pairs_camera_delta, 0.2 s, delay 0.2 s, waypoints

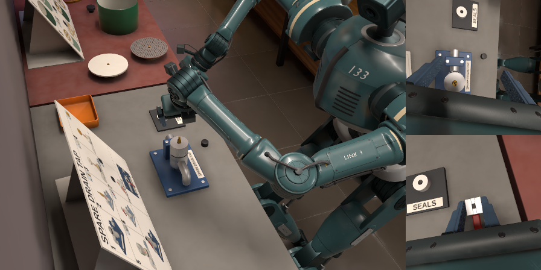R -93 -138 1479, -65 69 33, -35 -65 67, 29. L -43 -46 1173, -1 31 95, 98 -19 8, 110. Base. Camera 1715, 6 -73 -68

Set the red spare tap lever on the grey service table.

R: position x=+0 y=+1 z=+1 rotation rx=+0.3 ry=-0.2 rz=-0.2 grip=-29 | L: position x=-11 y=+25 z=-16 rotation rx=-23.7 ry=-6.7 rz=-8.2 | base forward=+0 left=+0 turn_left=+0.0
